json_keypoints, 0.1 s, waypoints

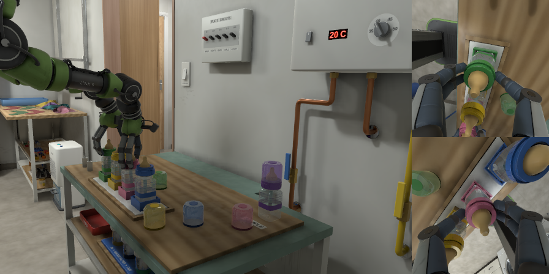R 400 -100 131, -10 -9 -99, -70 -71 13, 49, tips 0 -34 145, 12 31 146, -12 34 147. L 401 100 129, -13 -1 -99, 99 7 -13, 48, tips 0 33 145, 12 -32 147, -12 -33 147. Base. Camera 11 -1039 400, 57 80 -18, 81 -58 2
{"right": {"points": [411.5, -89.8, 249.7, 423.9, -75.8, 126.3, 375.8, -124.7, 135.2], "thumb": [0.0, -33.9, 144.9], "index": [11.5, 31.0, 146.0], "middle": [-11.5, 33.8, 147.0]}, "left": {"points": [416.4, 101.2, 247.7, 435.0, 102.5, 124.4, 367.7, 97.8, 133.0], "thumb": [0.0, 32.8, 145.1], "index": [11.5, -31.8, 146.6], "middle": [-11.5, -32.7, 146.6]}, "base": [0.0, 0.0, 0.000]}

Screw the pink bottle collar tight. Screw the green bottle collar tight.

{"right": {"points": [411.2, -89.9, 272.4, 426.0, -74.9, 148.5, 374.0, -127.2, 158.3], "thumb": [0.0, -35.5, 144.8], "index": [11.5, 33.8, 145.9], "middle": [-11.5, 36.8, 146.9]}, "left": {"points": [415.9, 100.7, 250.7, 436.4, 101.6, 127.2, 365.5, 97.5, 136.2], "thumb": [0.0, 35.4, 145.1], "index": [11.5, -34.3, 146.6], "middle": [-11.5, -35.2, 146.6]}, "base": [-0.1, 0.3, 0.000]}
